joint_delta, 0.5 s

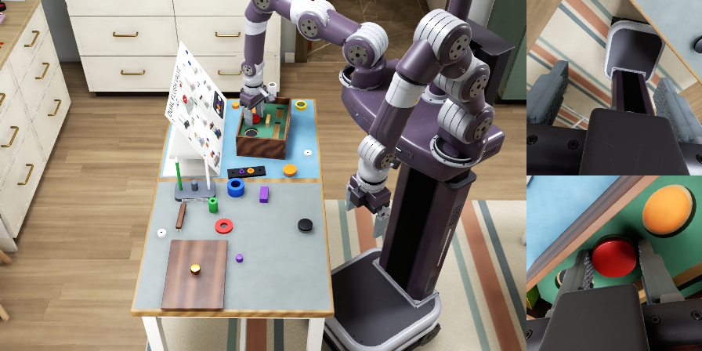R joints 63 76 -13 111 -3 6 11, 232 -522 895, -1 0 -100, -94 -34 1, 51. L joints 1 24 1 134 0 21 -1, 352 192 1117, -1 0 -100, 0 -100 0, 94. Torso joints 883. Base. Camera 1059 844 2190, -38 -60 -70, -84 54 0

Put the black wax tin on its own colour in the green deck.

R439362511629494498545500 L501500500499501500498500 B500500500
